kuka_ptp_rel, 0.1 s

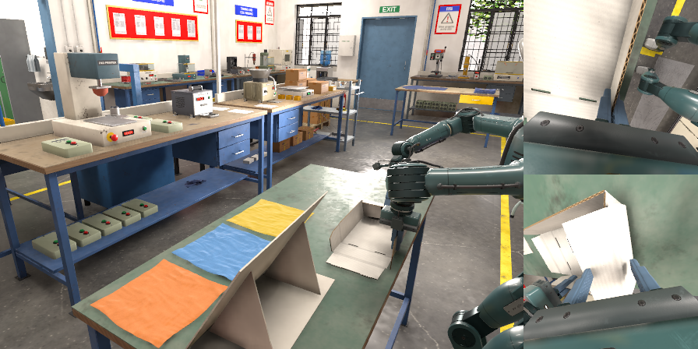R joints 88 46 -107 99 -76 52 -134, 462 -130 81, 1 43 -90, -1 -90 -43, 67. L joints 84 25 -110 106 79 -70 -7, 387 64 29, 0 -1 -100, -100 1 0, 2. Torso joints 402. Base. Camera 215 1141 621, 50 -80 -33, -84 -54 1

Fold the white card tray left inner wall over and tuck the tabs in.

R: PTP_REL {A1 -0.62, A2 -0.48, A3 -0.08, A4 -0.59, A5 -0.14, A6 -0.34, A7 -0.17}
R: GRIP(63.1)
L: GRIP(0.4)
